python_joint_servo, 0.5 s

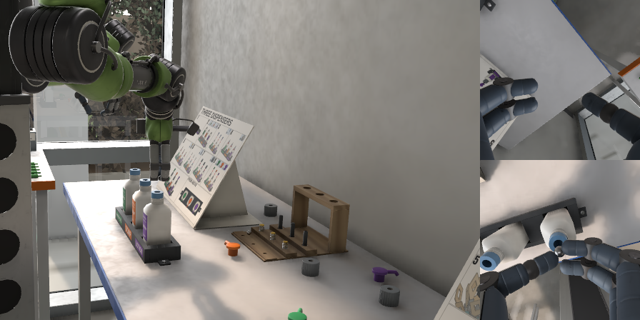R joints -29 -41 128 21 -52 144, 226 -105 169, 1 -1 -100, -54 -84 1, 2, tips 0 -10 129, 12 11 131, -12 7 130. L joints 18 -7 117 -42 -107 -102, 367 385 243, 0 0 -100, -34 94 0, 45, tips 0 32 130, 12 -31 131, -12 -31 131. Torso joints 817. Base. Camera -479 -1051 464, 69 69 -20, 71 -70 5
right.servo_j([-0.511, -0.715, 2.228, 0.375, -0.914, 2.511])
right.gripper.move(0.002)
right.move_thumb(0.000, -0.010, 0.129)
right.move_index(0.012, 0.011, 0.131)
right.move_middle(-0.012, 0.007, 0.130)
left.servo_j([0.307, -0.122, 2.051, -0.734, -1.870, -1.779])
left.gripper.move(0.045)
left.move_thumb(0.000, 0.032, 0.130)
left.move_index(0.012, -0.031, 0.131)
left.move_middle(-0.012, -0.031, 0.131)
torso.move(0.817)
base.move(0.000, 0.000, 0.000)

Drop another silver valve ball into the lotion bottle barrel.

right.servo_j([-0.540, -0.724, 2.230, 0.371, -0.896, 2.535])
right.gripper.move(0.000)
right.move_thumb(0.000, -0.008, 0.128)
right.move_index(0.012, 0.008, 0.130)
left.move_thumb(0.000, 0.032, 0.129)
left.move_index(0.012, -0.031, 0.130)
left.move_middle(-0.012, -0.031, 0.130)
